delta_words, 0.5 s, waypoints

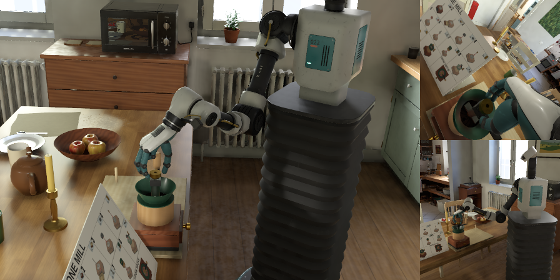R -130 660 1220, 0 100 0, -88 0 -47, 41, tips 15 19 125, 24 74 125, 6 75 125, -10 40 65, -22 39 59. Base. Camera 902, 2 41 91, 100 -4 0

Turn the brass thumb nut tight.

R near 1 ccw 63t500500500i500499500m500500500r500501501l500500501 B500500500
